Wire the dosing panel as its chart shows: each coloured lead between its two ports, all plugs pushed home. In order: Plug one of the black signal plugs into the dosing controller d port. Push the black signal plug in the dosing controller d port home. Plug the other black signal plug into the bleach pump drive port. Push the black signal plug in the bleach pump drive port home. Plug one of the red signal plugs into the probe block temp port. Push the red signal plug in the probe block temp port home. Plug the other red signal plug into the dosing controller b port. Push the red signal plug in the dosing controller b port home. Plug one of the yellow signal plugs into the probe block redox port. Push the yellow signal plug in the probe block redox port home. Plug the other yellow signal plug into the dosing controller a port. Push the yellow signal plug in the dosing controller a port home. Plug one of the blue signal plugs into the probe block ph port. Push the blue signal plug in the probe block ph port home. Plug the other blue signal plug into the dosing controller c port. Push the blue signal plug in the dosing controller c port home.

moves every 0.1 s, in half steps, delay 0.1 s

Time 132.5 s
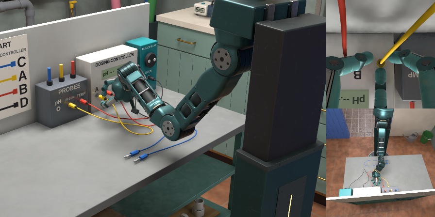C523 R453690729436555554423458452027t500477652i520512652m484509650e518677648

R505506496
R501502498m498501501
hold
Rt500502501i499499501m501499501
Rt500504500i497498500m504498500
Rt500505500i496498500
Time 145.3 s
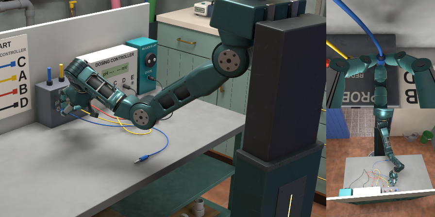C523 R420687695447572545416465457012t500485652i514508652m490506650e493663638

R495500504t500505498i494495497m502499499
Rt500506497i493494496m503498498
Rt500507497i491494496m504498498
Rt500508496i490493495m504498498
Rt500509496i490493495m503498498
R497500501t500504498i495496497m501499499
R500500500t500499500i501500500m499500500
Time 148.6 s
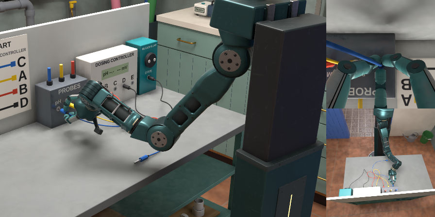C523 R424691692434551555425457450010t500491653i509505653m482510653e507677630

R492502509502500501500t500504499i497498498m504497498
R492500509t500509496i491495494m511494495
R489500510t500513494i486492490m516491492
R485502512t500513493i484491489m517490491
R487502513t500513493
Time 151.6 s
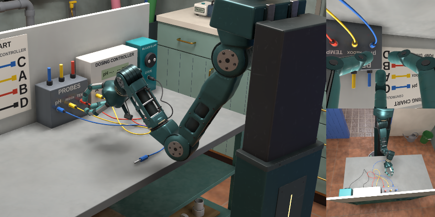C523 R445677681421553530445458428029t500477652i520512652m480511652e522686629

R577520469498464496500
R579520470499464494500
R577520469499462494500
R577524469499462494500
R577526469499464494500
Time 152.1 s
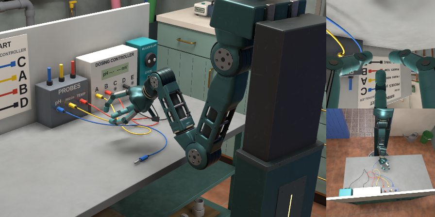C523 R465682672418557501470459414031t500476653i520512653m480512653e539691626

R578526467500464496500
R579524465500462496500
R580524463500462496500
R581524462500462496500
R580524461502464497500
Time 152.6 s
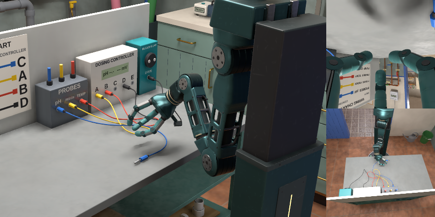C523 R486689663424561475498460409031t500476653i520512653m480512653e550692618

R576522463502466497500
R561516468502472497500
R544512476501480498500
R522506488501488498500
hold
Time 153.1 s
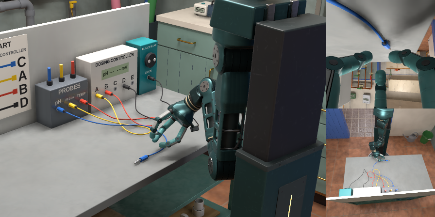C523 R503694653434563458521461410031t500476653i520512653m480512653e553693612

R500500500
hold
R498500499
R490502494501494498500
R478504486502486497500
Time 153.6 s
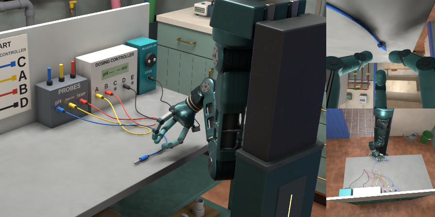C523 R504694653436563456523461411031t500476653i520512653m480512653e553693612

R466504478503476495500
R460506474505472496500
R460510474505474496500
R466514476505476496500
R477524483502484497500
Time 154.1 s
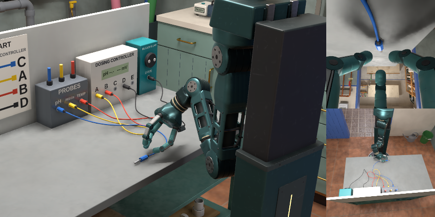C523 R495696646449567446540463416031t500476653i520512653m480512653e552693615

R488534490
R494534494
R498528496
R499516497
R501510498
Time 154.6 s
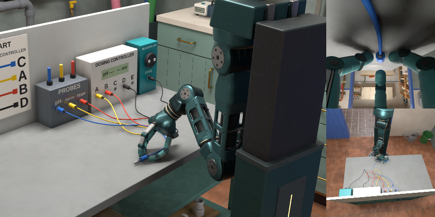C523 R493703644452568444544463418028t500479652i520511652m480512653e553693613

hold
Rt500496502
Rt500500502i499499501m503498500
Rt500502501i497498501m505497500
Rt500503501
Rt500503501i496498501m505497500
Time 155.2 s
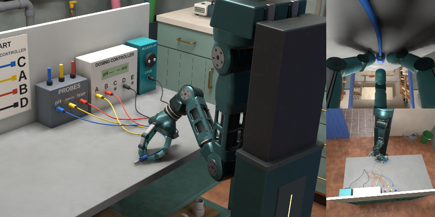C523 R493703645452568445544464418021t500483652i516509652m483510653e553693612

Rt500503501i497498501m505497500
Rt500500499i498499499m503498498
R498500499t500503498i494496496m506496496
R494480501500500500500t500507496i489494493m509495493
R490452508501502503500m508495495
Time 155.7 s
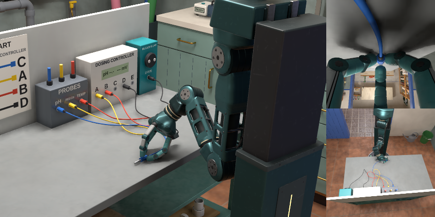C523 R493703644453568444543463418012t500485651i514508652m490506650e553693612

R484428525501508506500t500505498i494496497m502499499
R476420544500518507500t500504498i495497498m498501502
R474430564501526506500t500505498i494496497m498501502
R478448576500534504500t500504499i495497498
R483466579499538502500t500503499i497498498m498501501
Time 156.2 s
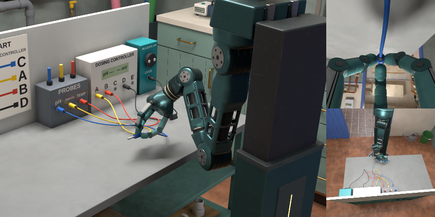C523 R487686655442567453533466412009t500485651i513508652m493504649e546691626

R488478578500538500500
R492484576500538500500
R494486577500538500500
R494488579498538499500
R495490578498538499500
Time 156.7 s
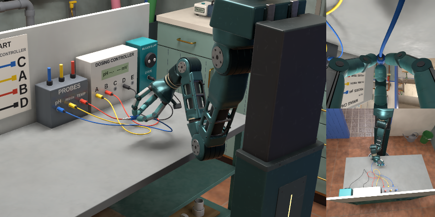C523 R484680676429566474501465406011t500485652i514508651m492505649e542689637

R497490576498540499500
R495490575500540500500t500504498i495496498m501500500
R492492576500538500500t500503499i496497499m500500501
R494494577500538500500t500504498i495496498m501500500
R494496577498540499500t500503499i496497498m499500500
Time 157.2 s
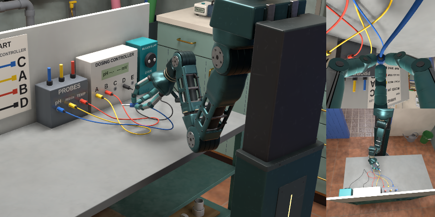C523 R483678697425566499470464412011t500485652i514508652m492505650e539686644

R494498577499540497500i496497498
R491498577501538498500t500504498i494496497m501499499
R493498578501538498500t500506497i493495496m503498498
R494500577498538499500t500507497i492495496m504498498
R492502576498538499500t500507497i491494495m504498498
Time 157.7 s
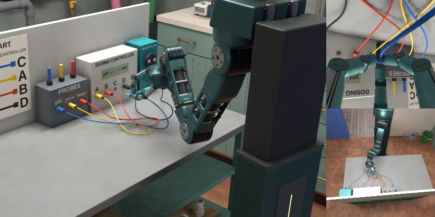C523 R481677718429567524441464428009t500485651i513508652m493504649e533682651

R491504577498540499500t500508496i490493494m504498498
R488508578499538497500
R477520578499534497500i490493495m502499499
R467532574500528500500i490493495
R467538555500518500500
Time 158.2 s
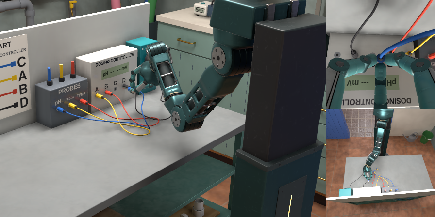C523 R478681739441568543421463451007t500486651i513508652m495503648e526675659

R472534532
R484520514i490493494
Ri490493494
Rt500505498i494495497m498501501
Ri494495497
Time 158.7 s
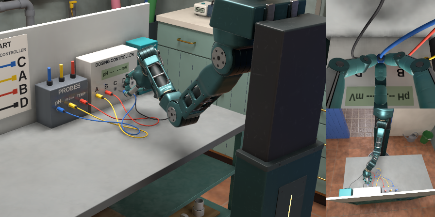C523 R473686745444568547419463455007t500486651i513508652m495503648e522671661

Ri494495497
Rt500504498i496496497m498501501
R499500502502500501500t500503499i497497498m497502502
R497502505504500505500i497496498
R495506508508500510500i497496498
R493508507510500511500t500503498i497496498
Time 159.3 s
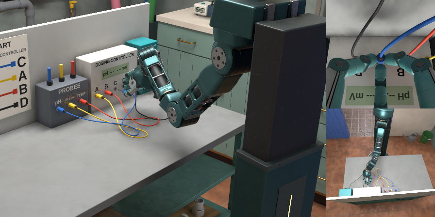C523 R473686746443567548419463455010t500485652i514508652m492505650e523672661

R494506506510498511500i497496498
Ri497496498
Ri497496498
Ri497496498
Ri497496498
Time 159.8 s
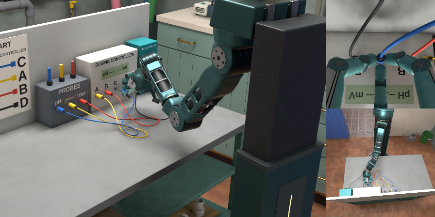C523 R471687747438560551422460452011t500485651i514508652m491505650e525674659

Ri497496498
R499500502498500496500i497496498
R499500502494500494500i497496498
R499500502495500492500i497496498
R499500502494500494500i497496498
R499500502498500496500i497496498
Ri497496498
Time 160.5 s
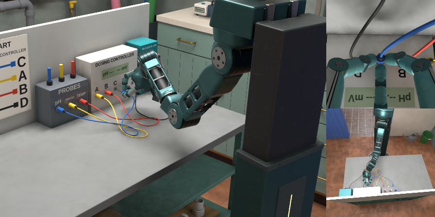C523 R471688747441564548420462453011t500485651i514508652m491505650e523672661

Ri497496498
Ri497496498
Ri497496498
R496498502498500499500i497496498
R492496505497500498500i497496498
R490496508i497496498
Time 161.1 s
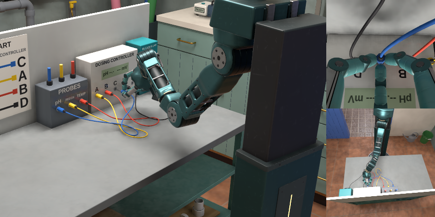C523 R471687748441565548420462453011t500485651i514508652m491505650e523672661

R489500510i497496498
R489500510i497496498
R490500508i497496498
R491500506i497496498
R492500505i497496498
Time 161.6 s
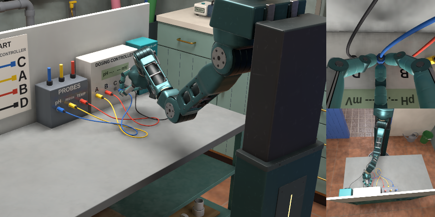C523 R468687750442566547420462454011t500485651i514508652m491505650e521669663

R495498504i497496498
R495500504i497495498
R495500504i497495498
R495500504i497495498m501500499
Rt500504498i496494497m502499498
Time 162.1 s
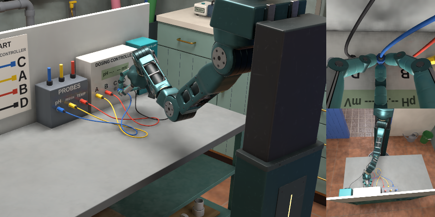C523 R467687751442566547420463454011t500485651i514508652m491505650e520668664

Rt500505498i494494496m503498498
R496500502t500506497i493493496m503498498
Rt500507497i492492495m504498498
Rt500506498i494494497m502499499
R500500500t500502499i498498499m500500501
R503500499t500499500i501500500m498501501
R504500498t500498500i501501500m497502501
R505500496t500498500i501501500m497502500
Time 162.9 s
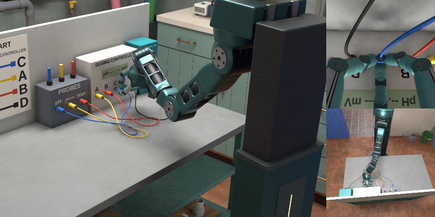C523 R467687751442566548420462454009t500484651i514508652m494503648e520668664

R507504493504500505500t500498500i502501500m497502500
R511510490508500510500
R512514489512502515500t500495500i505503500m492505502
R512514489513502518500t500494501m490506503
R511514490512502515500i504502500m491505503
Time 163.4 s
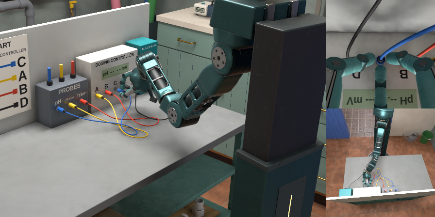C523 R469689749438560551422460452018t500481651i517510652m489506649e523673660

R510512492511502512500m494504502
Rt500499500
R501502498502500504500t500499500m498501501
R500500500
Rt500502500i499499500m501499500
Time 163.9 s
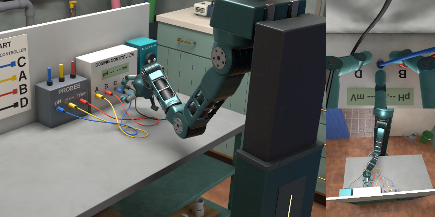C523 R471691747434550556425457450031t500476652i521512652m480512652e528678654

Rt500504500i497498500m504498500
Rt500504500
Rt500504500i497498500m504498500
Rt500504500i497498500m504498500
Rt500504500i497498500m501500500
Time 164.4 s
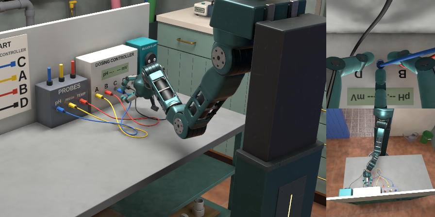C523 R471691747434550556425457450024t500480652i518510652m482510653e528678654

Rt500504500i497498500
Rt500504500i496498500
Rt500504500
Rt500504500i496498500
Rt500504500i496498500
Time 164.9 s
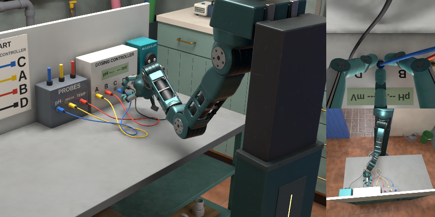C523 R471691747434550556425457450016t500486652i513508652m483510653e528678654

Rt500504500i496498500
Rt500504500i496498500
Rt500505500i496498500
Rt500499500i496498500
R496500502t500502499i498499499m502499499
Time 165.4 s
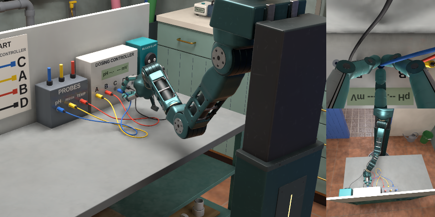C523 R471691747434550556425457450009t500492653i509505653m483510653e528678654

R491500506t500507496i492495495m509495496
R488500507t500512494i488493491m514492493
R487500509t500513493i485491490m516491492
R486504510t500513493i484491490m517490491
R486506510t500513493
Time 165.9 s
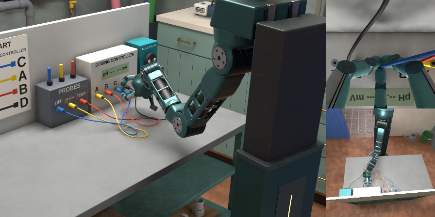C523 R470690748434550556425457450006t500493652i507504652m484509652e527677655

R486504508
R484504511
R481504514
R479506515498500499500
R478506512
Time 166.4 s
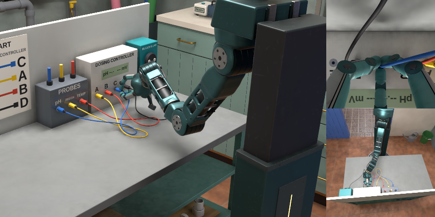C523 R468690749434549556425457450005t500493652i507504652m484509652e526676656

R481506511
R485504509
hold
hold
R492502505t500511494i487492491m515491493
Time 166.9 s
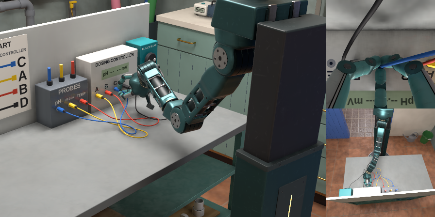C523 R467690751434550556425457450005t500493652i507504652m484509651e525675657

R497500501t500504497i494496496m511494497
R500498500t500491500i507504500m502499500
R500498500t500493500i505503500m504498500
R501496498t500488500i510506500m498501500
R506490494t500488501i511507501m492504501
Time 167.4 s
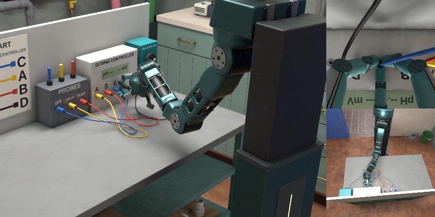C523 R467690751434550556425456450010t500488652i510505652m485509652e525675657

R512472489t500491500i509505501m491505500
R520450484t500499500i503502501m497502500
R527430470t500501500i501501500m499500500
R532422454499500497500t500500501
R532436428497500493500t500499500
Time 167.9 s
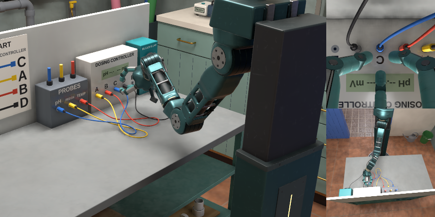C523 R471680747434550556425457450030t500477652i520512653m479512652e526676657

R531456406495500492500
R529472395494500494500
R527480398493500496500
R519486418493498496500
R514490440495498497500
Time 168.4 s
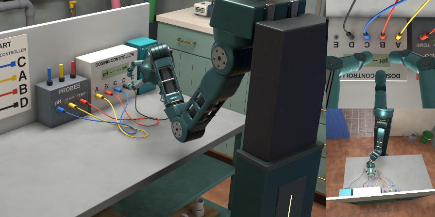C523 R479669724437555554423459452031t500476652i521512652m479512653e527680650

R508496469
R502500489
hold
hold
hold
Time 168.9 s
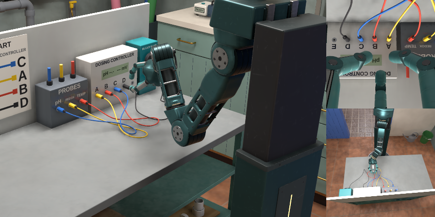C523 R481668716437557553422459452031t500476652i521512652m479512653e527681647

hold
hold
hold
hold
hold
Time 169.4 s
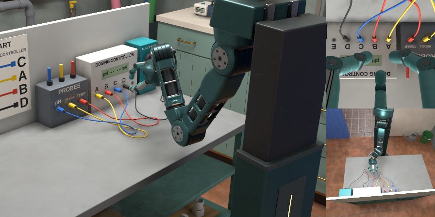C523 R481668716437557553422459452031t500476652i521512652m479512653e527681647

done
